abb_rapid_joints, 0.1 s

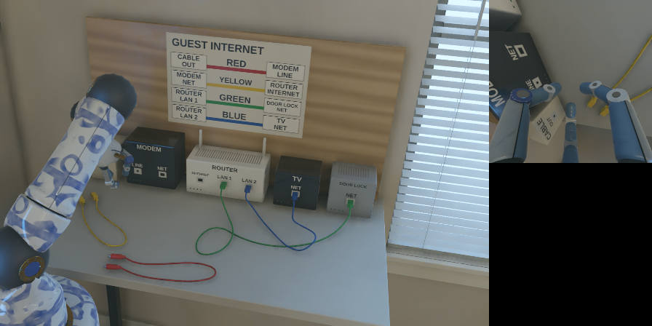R joints 30 45 55 100 -71 47 -70, 628 48 90, 40 -10 -91, -56 76 -33, 34, tips 0 -25 146, 21 13 146, -21 13 147. Torso joints 505. Base. Camera -616 -497 848, 87 12 -47, 16 -99 4
MoveAbsJ [29.9,45.4,55.0,100.2,-70.7,47.5,-70.2], vmax, fine, tool0;
g_MoveTo 33.7;
Set_thumb [0.0,-24.6,146.3];
Set_index [21.5,12.6,146.3];
Set_middle [-21.4,12.9,146.6];
Set_torso [504.9];
Set_base [0.0,0.0,0.0];

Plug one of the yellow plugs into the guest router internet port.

MoveAbsJ [31.7,54.4,61.6,92.5,-59.1,49.9,-83.2], vmax, fine, tool0;
g_MoveTo 33.3;
Set_index [21.5,12.6,146.2];
Set_middle [-21.4,13.0,146.6];
Set_base [0.0,0.1,0.0];
